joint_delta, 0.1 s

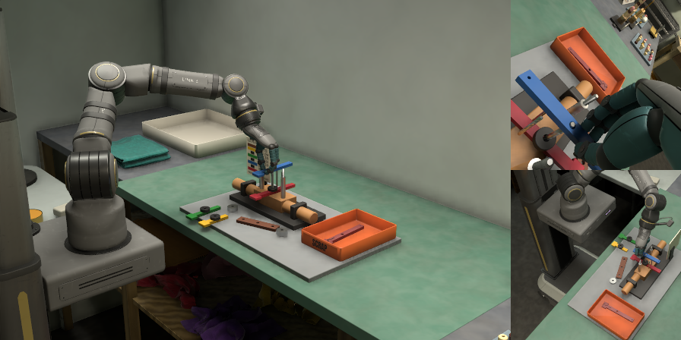R joints 120 -53 97 97 20 62 66, 491 -80 134, -1 0 -100, 6 -100 0, 9, tips 13 27 104, 20 49 105, 6 48 105. Torso joints 527. Base. Camera -522 -1301 711, 59 73 -34, 78 -63 -1

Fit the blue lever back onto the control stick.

R505486515511511483509491t501519493i499492496m499489495 B500500500
